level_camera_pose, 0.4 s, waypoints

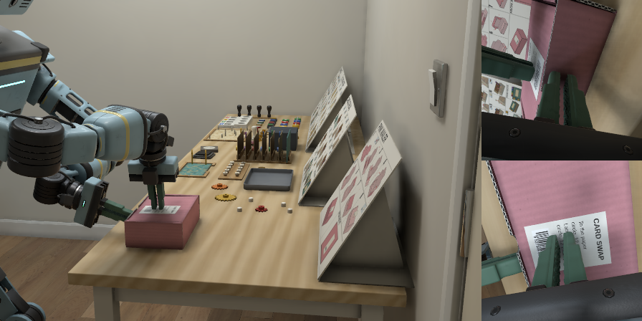R -203 455 1390, 4 97 23, 99 -1 -11, 6. L -275 484 1380, 93 33 -12, -33 94 4, 7. Base. Camera 533, 0 24 97, 100 0 0
R449614598504597523599499489006 L431621595593533488467594504007 B500500500

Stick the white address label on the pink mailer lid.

R444614598503597523599499488008 L431621595593534487466594505008
